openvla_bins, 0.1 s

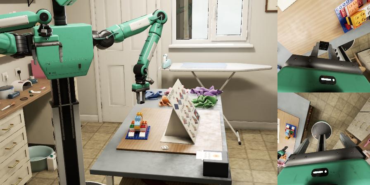R -435 -151 1538, 3 96 27, -92 13 -36, 110. L 15 58 2072, 2 96 27, -79 18 -59, 31. Base. Camera 1604, -3 -96 -27

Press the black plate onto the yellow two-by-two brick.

128 128 128 128 128 128 255 127 128 110 127 102 121 48 128 128 128
